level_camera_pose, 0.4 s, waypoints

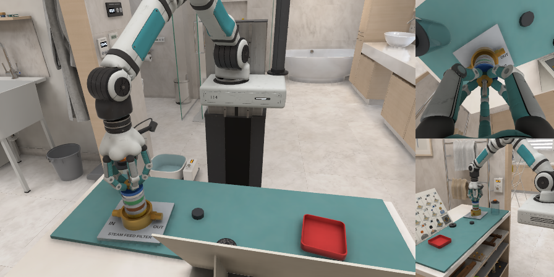R -216 401 556, 0 100 0, -4 0 -100, 26, tips 0 -21 145, 20 -6 146, 12 17 146, -12 17 146, -20 -7 146. Base. Camera 553, -2 46 89, 100 4 0
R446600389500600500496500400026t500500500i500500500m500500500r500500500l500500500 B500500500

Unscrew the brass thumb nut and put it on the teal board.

R446600389500600500572500431011t500512494i481505490m489484490r511485491l518508490
